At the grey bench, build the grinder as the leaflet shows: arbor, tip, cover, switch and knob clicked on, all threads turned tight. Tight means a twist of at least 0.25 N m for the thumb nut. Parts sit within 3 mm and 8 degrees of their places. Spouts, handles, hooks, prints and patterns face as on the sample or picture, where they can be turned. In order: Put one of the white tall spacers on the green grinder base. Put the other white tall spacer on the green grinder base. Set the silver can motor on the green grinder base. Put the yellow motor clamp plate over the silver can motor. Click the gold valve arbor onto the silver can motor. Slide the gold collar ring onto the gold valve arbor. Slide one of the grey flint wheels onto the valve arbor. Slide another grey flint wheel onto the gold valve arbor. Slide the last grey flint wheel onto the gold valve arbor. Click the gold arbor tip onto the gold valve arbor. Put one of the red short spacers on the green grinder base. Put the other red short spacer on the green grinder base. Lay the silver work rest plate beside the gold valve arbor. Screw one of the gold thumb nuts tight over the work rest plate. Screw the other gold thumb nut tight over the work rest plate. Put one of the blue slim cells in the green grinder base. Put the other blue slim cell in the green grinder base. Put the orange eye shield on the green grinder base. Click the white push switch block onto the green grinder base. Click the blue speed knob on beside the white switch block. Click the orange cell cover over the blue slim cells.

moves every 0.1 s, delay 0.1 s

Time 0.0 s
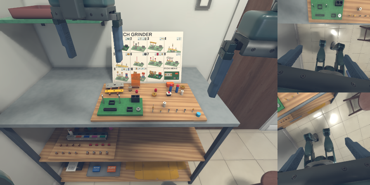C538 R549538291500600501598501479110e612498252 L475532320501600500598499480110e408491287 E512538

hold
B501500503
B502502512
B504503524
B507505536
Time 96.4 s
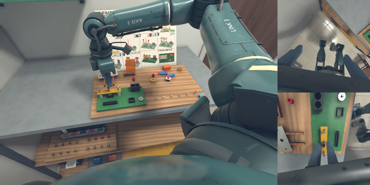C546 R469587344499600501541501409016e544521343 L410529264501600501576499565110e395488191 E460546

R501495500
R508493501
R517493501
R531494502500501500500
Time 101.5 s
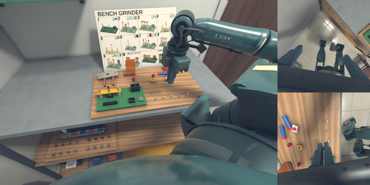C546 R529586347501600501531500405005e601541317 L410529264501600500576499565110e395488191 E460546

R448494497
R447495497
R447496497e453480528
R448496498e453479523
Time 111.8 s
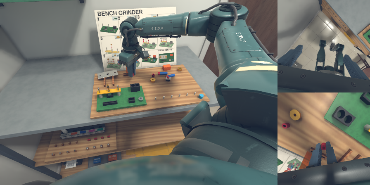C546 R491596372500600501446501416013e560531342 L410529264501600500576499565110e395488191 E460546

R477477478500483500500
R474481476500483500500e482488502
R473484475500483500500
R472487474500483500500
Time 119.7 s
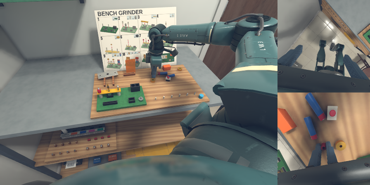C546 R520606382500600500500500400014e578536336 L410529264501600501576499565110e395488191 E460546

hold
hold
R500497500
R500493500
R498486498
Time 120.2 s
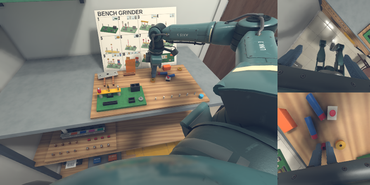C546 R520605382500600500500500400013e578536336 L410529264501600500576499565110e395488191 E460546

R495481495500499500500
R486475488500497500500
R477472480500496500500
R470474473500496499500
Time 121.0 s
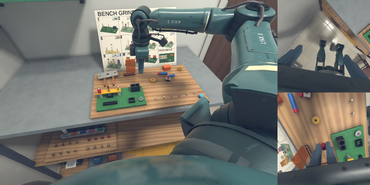C546 R500587365500600501509501400013e572530338 L410529264501600500576499565110e395488191 E460546

R462492466499496500500e474490508
R463495468500496501500
R466499470500496501500
R474504477
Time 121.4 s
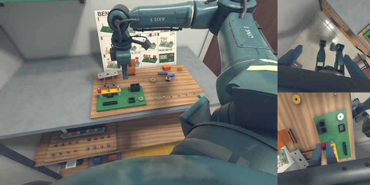C546 R484584351500600501515501401013e560526342 L410529264501600500576499565110e395488191 E460546

R484507485499498500500
R492506493
R497504498
R500503500
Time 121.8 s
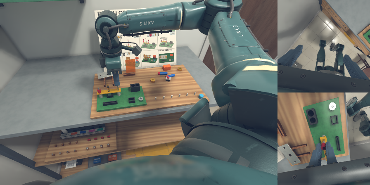C546 R477587345500600500518500402013e553526343 L410529264501600500576499565110e395488191 E460546

R501503500
hold
hold
hold
R500508500
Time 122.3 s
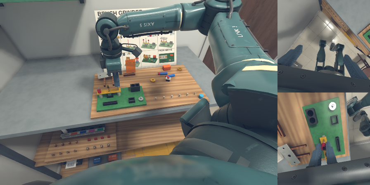C546 R478587345500600500518500402013e553526343 L410529264501600501576499565110e395488191 E460546

R500514500
R500511500
hold
hold
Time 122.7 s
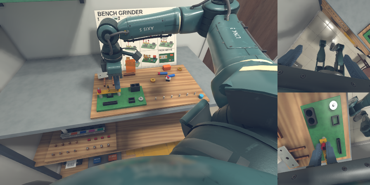C546 R478591345500600500518500402013e553528343 L410529264501600500576499565110e395488191 E460546

hold
R500506500
R500512500
R500511500
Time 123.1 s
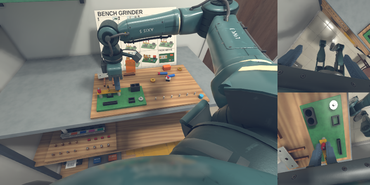C546 R478593345500600500518500402013e553528344 L410529264501600501576499565110e395488191 E460546

R499505500501500500510
hold
R500500500
hold
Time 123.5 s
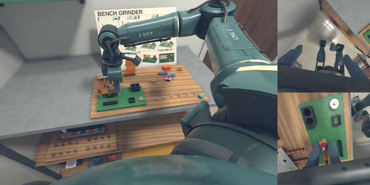C546 R477595345500600501518501402023e552529344 L410529264501600501576499565110e395488191 E460546

hold
hold
R500495500
R500490500
R500484500
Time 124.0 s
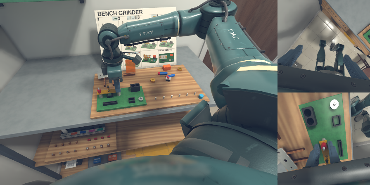C546 R478594345500600501518501402023e552529344 L410529264501600500576499565110e395488191 E460546

R499481502
R496483508500499500500
R491488516500498500535
R486494528500497500500e485495501
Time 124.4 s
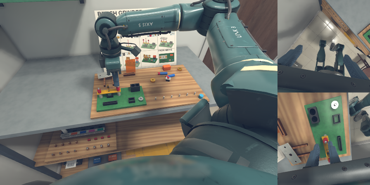C546 R476587347500600501519501402023e552527344 L410529264501600501576499565110e395488191 E460546

R482499537500496500500
R480503540500496500500
R479507541500496500500
R479511541500495500500
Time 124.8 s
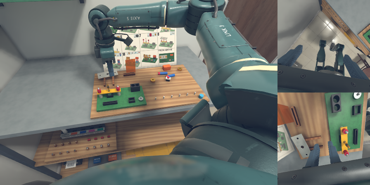C546 R469586363500600500524500403028e543526344 L410529264501600501576499565110e395488191 E460546

R480515539500495500500
R482521535501496501500
R485526528501496501500
R491524518501497500500
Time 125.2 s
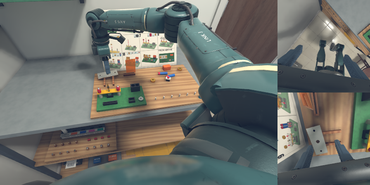C546 R461594378500600500530500405058e529531344 L410529264501600501576499565110e395488191 E460546

R496519508501498500500
R499512503
R500507501
hold
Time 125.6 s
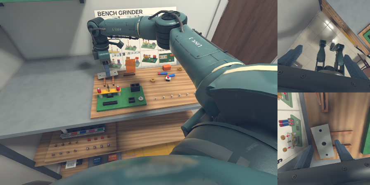C546 R459601382500600501533500406058e523536343 L410529264501600501576499565110e395488191 E460546

hold
hold
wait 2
R500505500
R500509500
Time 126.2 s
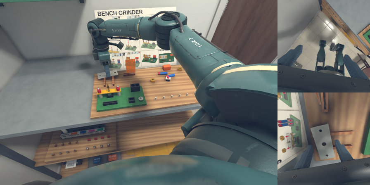C546 R459601382500600501533501406058e523536343 L410529264501600501576499565110e395488191 E460546

R500508500
R500504500
hold
hold
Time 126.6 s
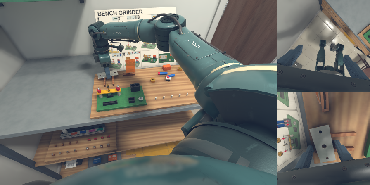C546 R459604382500600501533501406058e523537343 L410529264501600501576499565110e395488191 E460546

R500500500500500500482
hold
hold
hold
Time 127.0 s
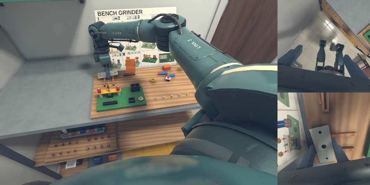C546 R459604382500600501533501405045e523537343 L410529264501600500576499565110e395488191 E460546

hold
R500500499499500500495
hold
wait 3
R500497500
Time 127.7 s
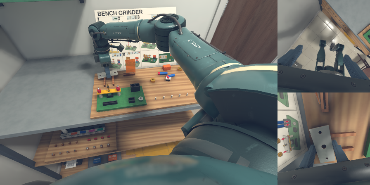C546 R459604382500600500533500405045e523538343 L410529264501600501576499565110e395488191 E460546

R500493500
R500487498
R501481495501501500500
R504475486501503500500
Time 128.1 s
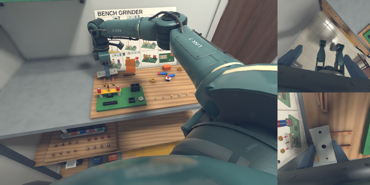C546 R459600381500600500533500405045e524536343 L410529264501600500576499565110e395488191 E460546

R507471475500504500500e520478502
R508472466499504500500e523479501
R510476460499505500500
R511482456499505500500
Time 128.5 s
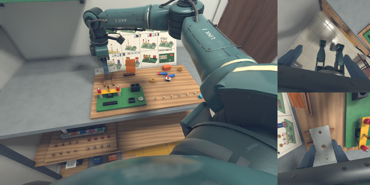C546 R462589370500600501527501404045e532528344 L410529264501600501576499565110e395488191 E460546

R511486455499505500500
R510490456500504499500
R510494459500504499500
R507500468499503500500
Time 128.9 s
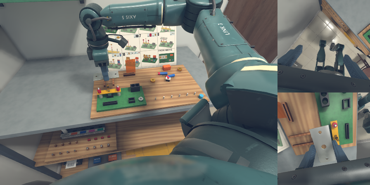C546 R466583351500600501520501402045e541524344 L410529264501600500576499565110e395488191 E460546

R505504479499502500500
R502506490
R500505497
R500503500
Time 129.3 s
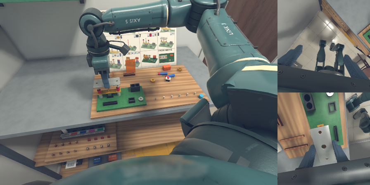C546 R468585343500600501518501402045e543524344 L410529264501600500576499565110e395488191 E460546

R500502500
hold
hold
hold
R500507500
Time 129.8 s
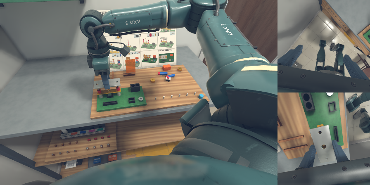C546 R468586343500600501518501402045e543525344 L410529264501600501576499565110e395488191 E460546

R500514500
R500517500
R500515500
R500508500
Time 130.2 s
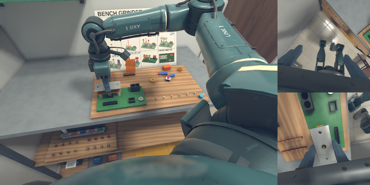C546 R468590343500600501518501402045e543527344 L410529264501600500576499565110e395488191 E460546

hold
R500500500
hold
hold
R500500500
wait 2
R500501500500500500510
hold
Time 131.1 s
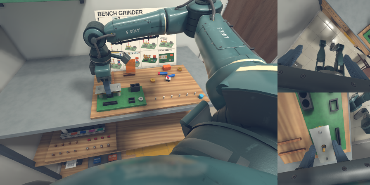C546 R468593343500600501518501402045e543528344 L410529264501600501576499565110e395488191 E460546

hold
hold
hold
hold
R500494500e500494499
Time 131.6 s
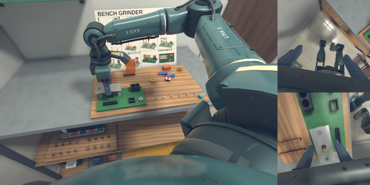C546 R468593343500600501518501402055e543528345 L410529264501600501576499565110e395488191 E460546

R500488500
R500482500
R502478501
R510481506500495500500
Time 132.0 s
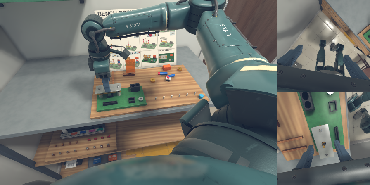C546 R468587343500600501518501402055e543525344 L410529264501600501576499565110e395488191 E460546

R520487512500490500483
R531495518500486500500
R539500522500482500500
R543504524500481500500
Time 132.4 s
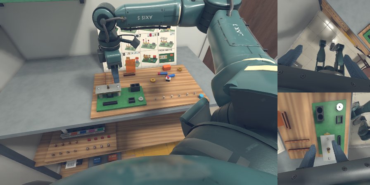C546 R479582349500600501534501406039e552525343 L410529264501600501576499565110e395488191 E460546

R543507524500481500500e537508491
R542509524500480499500e533507490
R541511524500480499500
R541515523500481500500
